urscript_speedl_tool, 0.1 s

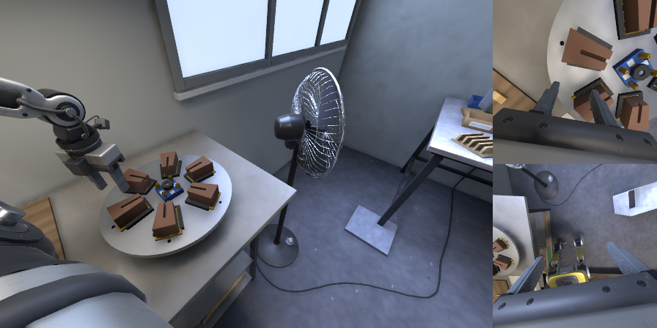R 289 65 141, 0 100 0, 88 0 -47, 110. L -345 349 321, 1 100 0, 99 -1 -14, 54. Base. Head 28 41. Camera 1351, 0 65 76, 100 0 0

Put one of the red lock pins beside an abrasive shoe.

speedl(in_tool([0.000, 0.000, 0.000, 0.00, 0.00, 0.00]), a=5) # right
rq_move(0) # right
speedl(in_tool([-0.182, -0.238, 0.024, 0.00, 0.00, -0.15]), a=5) # left
rq_move(146) # left
set_base([0.000, 0.000, 0.00])
set_head([0.00, 0.00])
